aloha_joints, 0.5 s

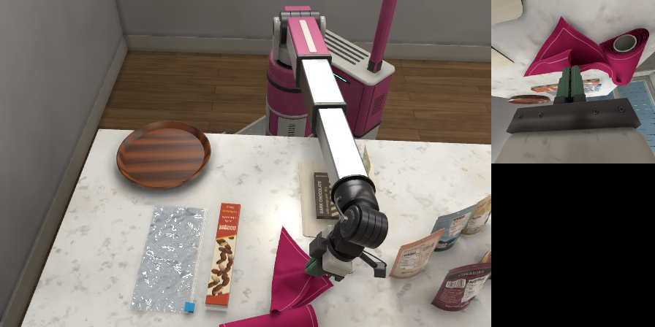R joints -50 102 271 281 -25 -104 91, 678 765 69, 28 -29 -91, 73 69 0, 1. Camera 1140 1069 986, -44 -51 -74, -75 66 -1
[-0.871, 1.785, 0.271, 0.281, -0.428, -1.811, 1.585, 0.02]

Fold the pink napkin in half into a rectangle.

[-0.818, 1.820, 0.275, 0.284, -0.218, -1.831, 1.573, 0.01]
